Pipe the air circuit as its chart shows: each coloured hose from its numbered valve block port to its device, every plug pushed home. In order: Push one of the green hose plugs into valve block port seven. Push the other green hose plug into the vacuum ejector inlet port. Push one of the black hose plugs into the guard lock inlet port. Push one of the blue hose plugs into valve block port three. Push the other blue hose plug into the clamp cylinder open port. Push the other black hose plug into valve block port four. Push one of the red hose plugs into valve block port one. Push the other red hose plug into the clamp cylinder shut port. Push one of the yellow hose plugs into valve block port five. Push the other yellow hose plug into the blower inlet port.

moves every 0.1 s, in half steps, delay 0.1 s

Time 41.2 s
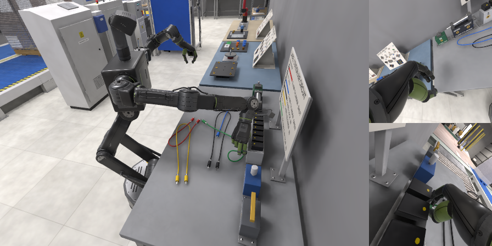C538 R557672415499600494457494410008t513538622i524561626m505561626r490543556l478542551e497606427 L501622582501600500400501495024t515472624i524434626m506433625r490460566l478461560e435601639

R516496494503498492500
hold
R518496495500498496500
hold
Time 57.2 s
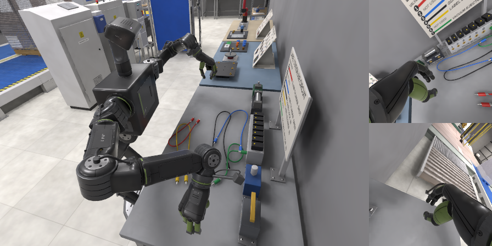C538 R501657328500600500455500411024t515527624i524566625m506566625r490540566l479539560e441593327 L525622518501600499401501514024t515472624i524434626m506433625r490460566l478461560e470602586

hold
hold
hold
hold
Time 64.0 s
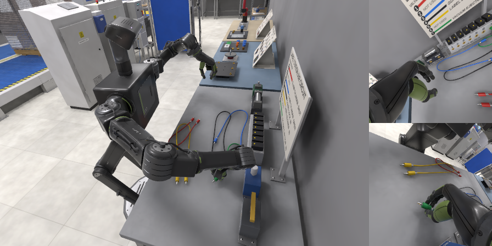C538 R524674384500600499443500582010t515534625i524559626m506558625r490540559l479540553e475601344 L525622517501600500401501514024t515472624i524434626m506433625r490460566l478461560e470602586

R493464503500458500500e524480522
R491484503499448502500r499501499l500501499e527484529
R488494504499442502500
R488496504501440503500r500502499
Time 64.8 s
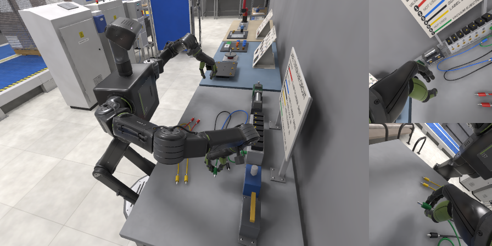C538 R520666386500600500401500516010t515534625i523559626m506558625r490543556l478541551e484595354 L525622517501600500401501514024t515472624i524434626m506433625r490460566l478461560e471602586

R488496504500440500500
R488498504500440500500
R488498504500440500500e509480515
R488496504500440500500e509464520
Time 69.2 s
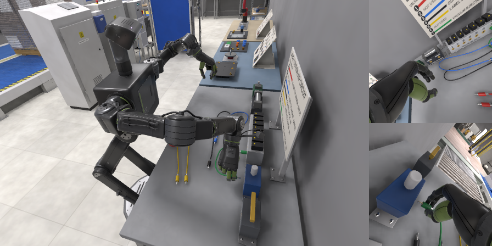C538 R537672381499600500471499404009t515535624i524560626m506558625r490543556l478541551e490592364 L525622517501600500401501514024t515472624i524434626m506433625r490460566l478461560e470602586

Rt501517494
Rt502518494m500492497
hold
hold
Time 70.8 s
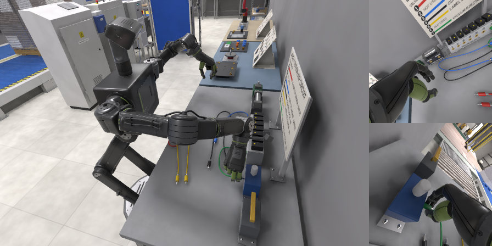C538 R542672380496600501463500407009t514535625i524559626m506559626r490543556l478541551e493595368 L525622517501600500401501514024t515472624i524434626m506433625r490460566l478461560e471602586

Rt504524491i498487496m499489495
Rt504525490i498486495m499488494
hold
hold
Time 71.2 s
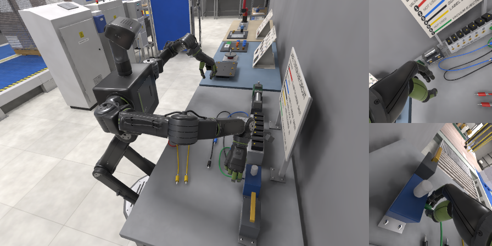C538 R542672379496600501463500407009t513535624i524559626m505559626r490543556l478541551e493595368 L525622517501600500401501514024t515472624i524434626m506433625r490460566l478461560e471602586

hold
hold
hold
hold
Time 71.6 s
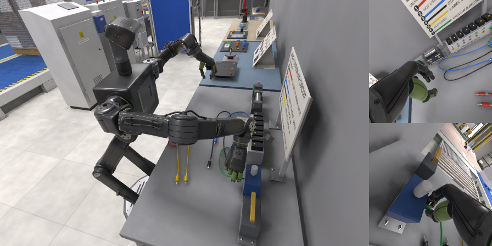C538 R543672379496600501463500407009t513535624i524559626m505559626r490543556l478541551e493595368 L525622517501600500401501514024t515472624i524434626m506433625r490460566l478461560e471602586

hold
hold
hold
R508498498498500496500t505529488i497484494m500486493
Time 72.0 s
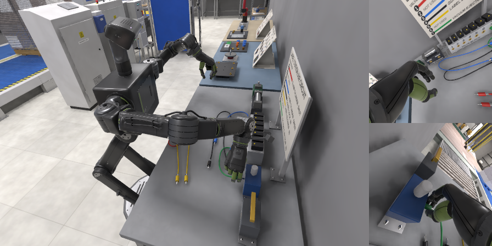C538 R543672379496600501463500407009t513535624i524559626m505559626r490543556l478541551e493595368 L525622517501600500401501514024t515472624i524434626m506433625r490460566l478461560e471602586

R515496498497500493500t508542477i495478489m500479488
R515498498501500491500t508545473i495476488m500478487
R518496497508500488500m500477487
R521496497511500486500e493490488
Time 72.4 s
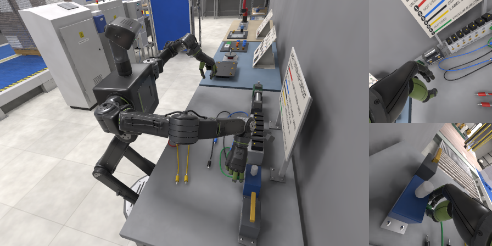C538 R544672379500600501462501407008t512537624i526559626m505559626r490543556l478541551e492595368 L525622517501600500401501514024t515472624i524434626m506433625r490460566l478461560e471602586

R522496495513500487500i494475488
R524496496511498490500
R527496498
R529496502492498497500
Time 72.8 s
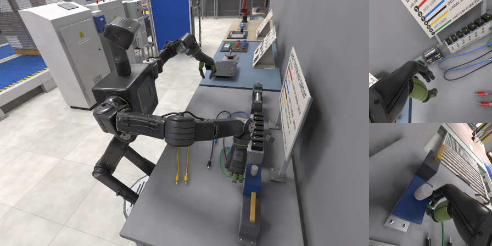C538 R544672379504600509462510408007t511538624i526560626m505560626r490543556l478541551e491594365 L524621517501600500401501514024t515472624i524434626m506433625r490460566l478461560e471602586

R530496505477498502500
R530494505472498503500
R529494499476496501500
R524494492491496496500
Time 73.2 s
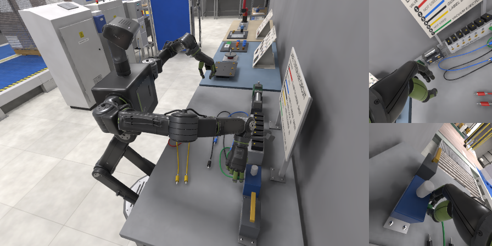C538 R545672379500600494461494408007t512538623i526560626m505561626r490543556l478541551e496596374 L524621517501600500401501514024t515472624i524434626m506433625r490460566l478461560e471602586

R515496488505496492500
R515496488508498491500
hold
hold
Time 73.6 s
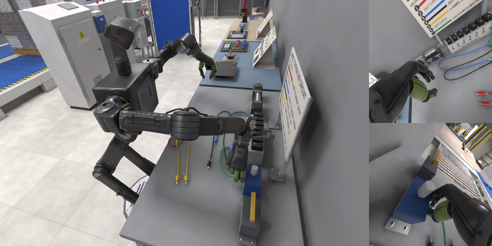C538 R545672379501600495462496408007t512538623i526560626m505560626r490543556l478541551e495595372 L524621518501600500401501514024t515472624i524434626m506433625r490460566l478461560e471602586

hold
hold
R507496493505496496500i493474488m500475486
R497496493507498497500t508533482i494480491m500481489r500499502l500500501
R494498494506498499500t504511495i497493496m501494495r501497503l501497503
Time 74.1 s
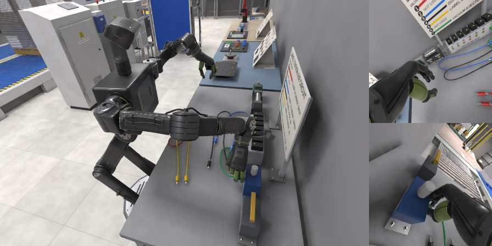C538 R545672379501600497462498408007t512538623i526560626m505560626r490543556l478541551e494595371 L525622518501600499401501514024t515472624i524434626m506433625r490460566l478461560e471602586

R491496496503498502500t503493501i499504499m502504499r500498508l501498505
R489488498t504491501i500507500m504508501r500499505
R491480499500498500500t503490501i500507500m502508501r500500503l500500503
R487468501500494500500t502493500i500504500m502504500r500500502
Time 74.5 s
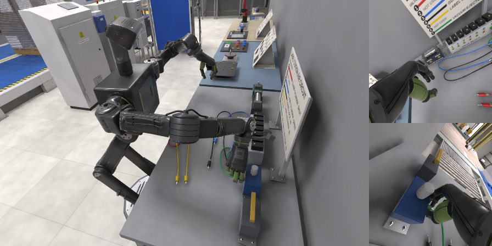C538 R544671379500600500463500407020t515530624i524565625m505565625r490540563l479539556e492593368 L525622517501600500401501514024t515472624i524434626m506433625r490460566l478461560e471602586

R480458506500492500500t500498500i500501500r500500502l500500502
R462450507500488500500t500501500i500499500m500499500r500500502
R448448507500480500500r500500502l501500502
R441448500502468501500
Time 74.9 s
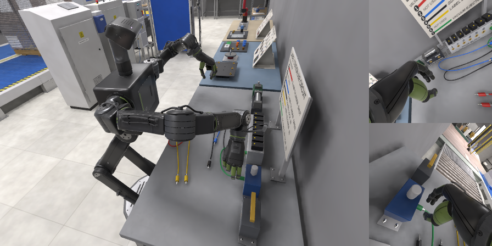C538 R540664380500600499469500405026t515526624i524567625m507567625r490540565l478539558e489587364 L525622517501600500401501514024t515472624i524434626m506433625r490460566l478461560e470602586

R439450492501458503500
R442452487499448502500
R445454482500444500500
R445456479500442500500e421468442
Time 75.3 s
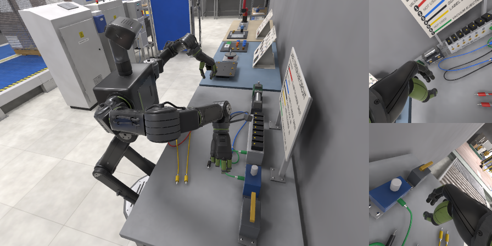C538 R526651379500600500505500400025t516527624i524566625m506566625r490540566l479539559e474576350 L525622517501600500401501514024t515472624i524434626m506433625r490460566l478461560e470602586

R445456479499442502500e414472445
R444454481499442502500
R444456481502442501500
R446456480502442501500
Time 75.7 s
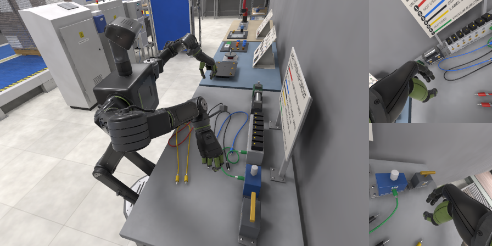C538 R516643375500600499542499409025t516527624i524566625m506566625r490540566l479539559e459572340 L525622517501600500401501514024t515472624i524434626m506433625r490460566l478461560e470602586

R445456479500442500500
R445456479500442500500
R444456481499442502500
R447458483499444502500
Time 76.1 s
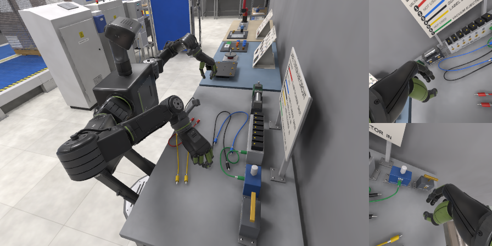C538 R504633370500600500577500436025t516527624i524566625m506566625r490540566l479539559e433580328 L525622517501600500401501514024t515472624i524434626m506433625r490460566l478461560e471602586

R453462484501450503500
R465472487501460503500
R478480490500474500500
R489490495500488500500
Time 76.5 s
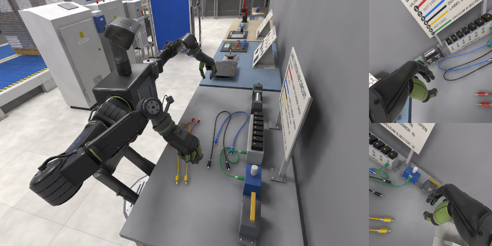C538 R494625367500600500596500471025t516527624i524566625m506566625r490540566l479539559e413597325 L525621517501600500401501514024t515472624i524434626m506433625r490460566l478461560e471602586

R496496500
hold
hold
hold
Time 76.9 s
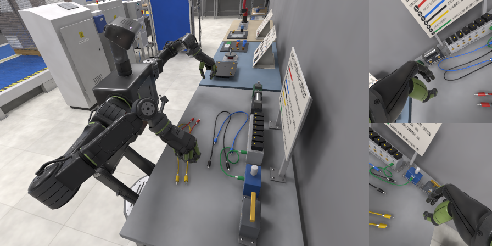C538 R493624367500600500596500474025t516527624i524566625m506566625r490540566l479539559e413598325 L525622517501600500401501514024t515472624i524434626m506433625r490460566l478461560e471602586

hold
R500500500
R502500501
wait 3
B500503495
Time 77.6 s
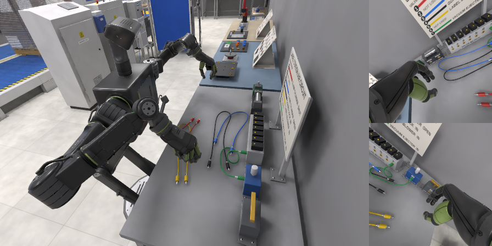C538 R493624367500600500596500473025t516527624i524566625m506566625r490540566l479539559e413598325 L525622517501600500401501514024t515472624i524434626m506433625r490460566l478461560e471602586

B501510482
B502518468
B502521463
B502516472
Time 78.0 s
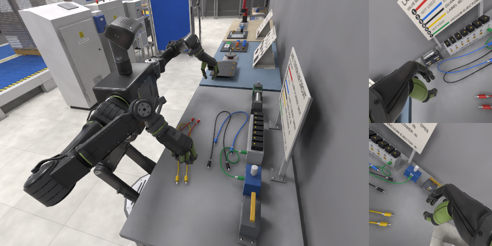C538 R489625366500600501595500468025t516527624i524566625m506566625r490540566l479539559e408598329 L529621515501600500402501519024t515472624i524434626m506433625r490460566l478461560e478602587

hold
hold
hold
hold
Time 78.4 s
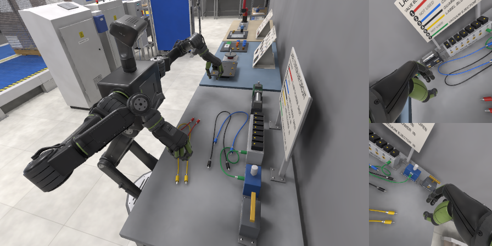C538 R487624369500600500593500464025t516527624i524566625m506566625r490540566l479539559e402598334 L534622515500600499403501524024t515472624i524434626m506433625r490460566l478461560e486602588

hold
hold
hold
hold
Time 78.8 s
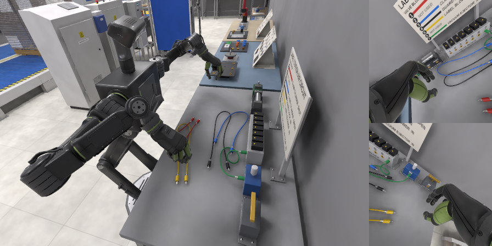C538 R486624368500600500593500464025t516527624i524566625m506566625r490540566l479539559e402598334 L533621514501600500403501524024t515472624i524434626m506433625r490460566l478461560e486602588

hold
hold
hold
L504498498501502498500
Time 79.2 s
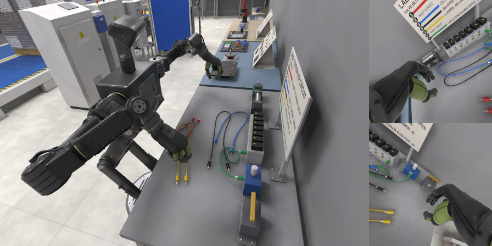C538 R486624368500600500593500464025t516527624i524566625m506566625r490540566l479539559e403598334 L533622514501600500403501524024t515472624i524434626m506433625r490460566l478461560e486602588

L512500496500504496500
L519500493503506492500
L524500489503508488500
L530500483504510486500
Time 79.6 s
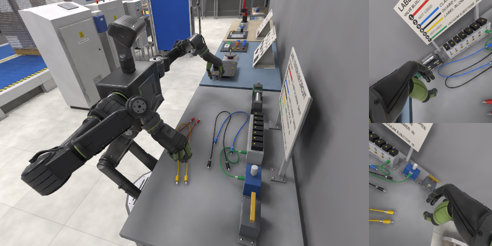C538 R486624368500600500593500464025t516527624i524566625m506566625r490540566l479539559e403598334 L536622513504600501404504526024t515472624i524434626m506433625r490460566l478461560e487602587

L536500480505512484500
L543500478506514480500
L547500475509518475500
L550500470511520472500e525506487
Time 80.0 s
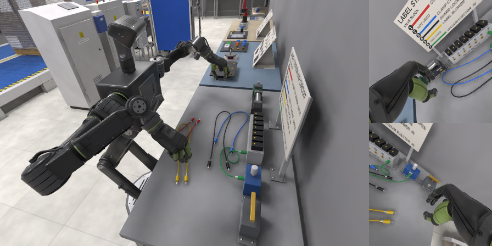C538 R486624368500600500593500464025t516527624i524566625m506566625r490540566l479539559e403598334 L544622509516599504407514535024t515472624i524433626m506433625r490460566l478461560e491603585

L553500465512522470500e527504484
L554500461516524468500e529504485
L554500456518528464500
L551498450520530461500
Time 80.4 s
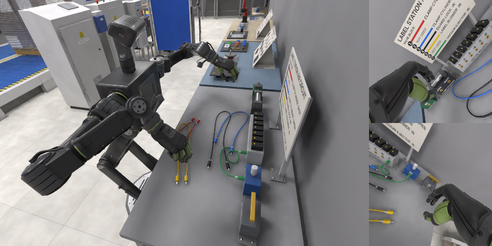C538 R486624368500600500593500464025t516527624i524566625m506566625r490540566l479539559e402598334 L557622502538592510419528552024t515472624i524433626m506433625r490460566l478461560e497604581

L548500443524532459500
L544500435527536453500e534516469
L536502428530538450500e532514468
L525500421531540448500e531516470
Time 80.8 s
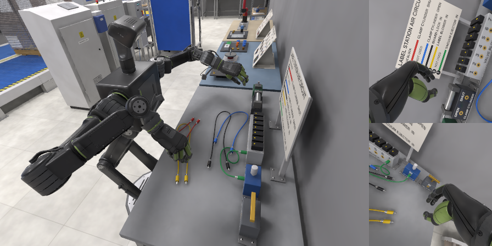C538 R486624368500600500593500464025t516527624i524566625m506566625r490540566l479539559e403598334 L569621490567573512446537575024t515472624i524433626m506433625r490460566l478461560e505608575

L512500410534544443500e533518464
L499494397535548437500e534520462
L480476380535556430500e535516456
L454456361535564420500e539510447
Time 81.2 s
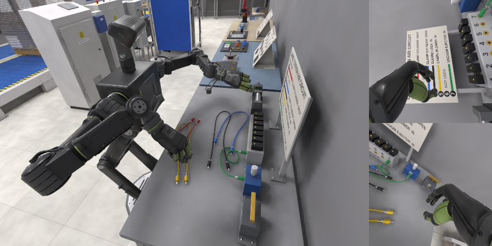C538 R486624368500600500593500464025t516527624i524566625m506566625r490540566l479539559e403598334 L573619466595531497495525597024t515472624i524433626m506433625r490460566l478461560e515612564

L421436349532570409500e539506442
L392430350529574402500e539496435
L368436361528574397500
L354456380526572396500
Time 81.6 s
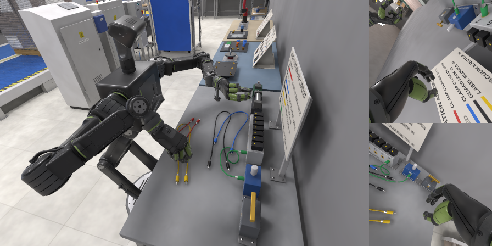C538 R486625368500600500593500464025t516527624i524566625m506566625r490540566l479539559e403598334 L554604431581473449549484586024t515472624i524433626m506433625r490460566l478461560e523611551

L343480400526570393500
L347506421524568392500
L352530438524566392500
Re500500500 L366554457523564394500e518480428
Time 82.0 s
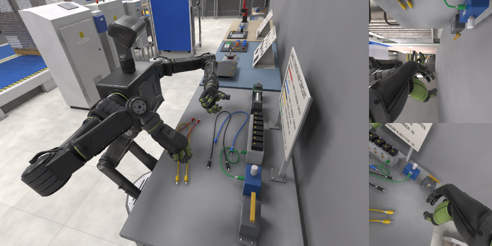C538 R486624367500600500593500464025t516527624i524566625m506566625r490540566l479539559e403598334 L519602409509448415547427549024t515472624i524433626m506433625r490460566l478461560e529607535

Re498500499 L387572473523562394500e515482429
L414582485523558398500e511478431
L438588496525554402500e507474431
L462590504525552405500e503474436
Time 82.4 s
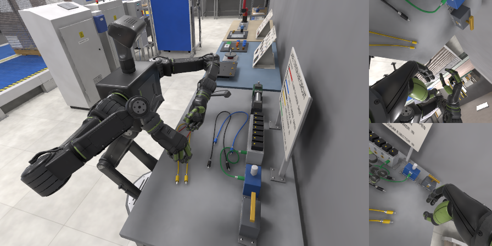C538 R486625367500600500593500464025t516527624i524566625m506566625r490540566l479539559e403597334 L494620403441485421493403523024t515472624i524433626m506433625r490460566l478461560e531603521

L486582507526550407500e500476433
L505574510526546412500e496474436
L522560510526540419500e495474442
L536550511525534424500e490476441
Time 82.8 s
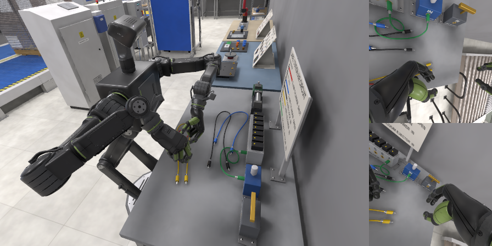C538 R486624367500600500593500464025t516527624i524566625m506566625r490540566l479539559e403597334 L491638405426539445444420519024t515473624i524433626m506433625r490460566l478461560e531599510

L541532510524530430500e491476451
L544520509525526435500e490482453
L545508507524522440500e489484455
L543502506523518446500e488486459
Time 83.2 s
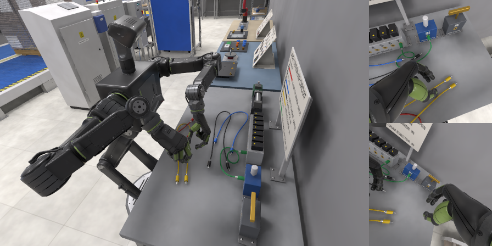C538 R486624367500600500593500464025t516527624i524566625m506566625r490540566l479539559e403597334 L503649408454585476412460525024t515472624i524433626m506433625r490460566l478461560e529594497

L539494506519514453500e488486464
L534488505517510459500e489488469
L528486504515508465500e490490472
L522486502511506472500e491490477
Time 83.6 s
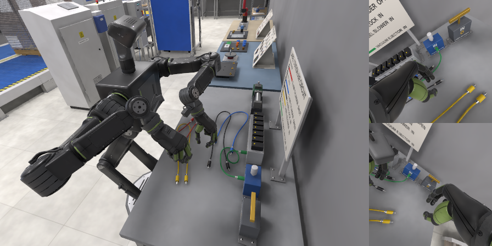C538 R486625367500600500593500464025t516527624i524566625m506566625r490540566l479539559e403597334 L513648409485599493405487530024t515472624i524433626m506433625r490460566l478461560e526592491

L518486502510504478500e492490483
L512488503506504483500e494496487
L507492504505502489500e497500491
hold
